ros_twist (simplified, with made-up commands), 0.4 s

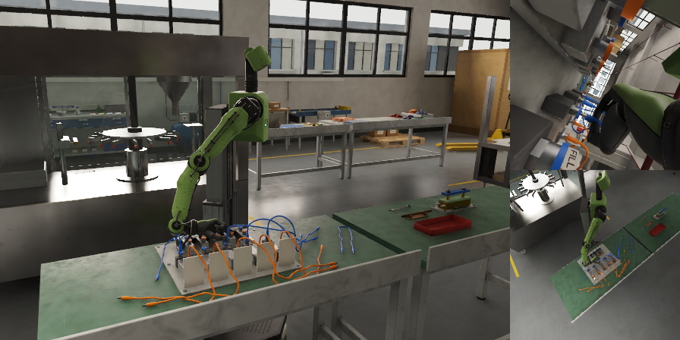R 90 -492 953, 96 -19 -19, 20 98 5, 0, tips 18 35 106, 19 56 108, 7 46 63, -10 44 55. Base. Camera 575 -1992 1629, -24 94 -24, 97 25 1

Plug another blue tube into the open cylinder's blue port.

twist: {linear: {x: -0.007, y: -0.001, z: -0.012}, angular: {x: 0.00, y: 0.00, z: -0.06}}
gripper: {position: 0.000}
thumb: {thumb_x: 0.002, thumb_y: 0.017, thumb_z: -0.010}
index: {index_x: 0.004, index_y: -0.011, index_z: -0.012}
middle: {middle_x: 0.000, middle_y: 0.000, middle_z: 0.000}
ring: {ring_x: 0.000, ring_y: 0.000, ring_z: 0.000}
cmd_vel: {linear: {x: 0.000, y: 0.000}, angular: {z: 0.000}}
